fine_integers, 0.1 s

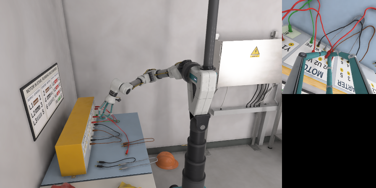R 645 -282 993, 47 0 -88, -1 100 0, 7, tips 0 -15 199, 5 5 197, -5 5 197. Base. Camera 477 1030 1675, -10 -93 -36, -99 11 -3
64476,-28210,99302,-111,26520,36,679,0,-1522,19886,537,511,19696,-464,490,19707,0,0,0

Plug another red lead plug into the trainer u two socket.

66294,-29520,97951,-156,26471,31,0,0,-108,19448,-189,-447,19296,341,-599,19209,4,3,-3
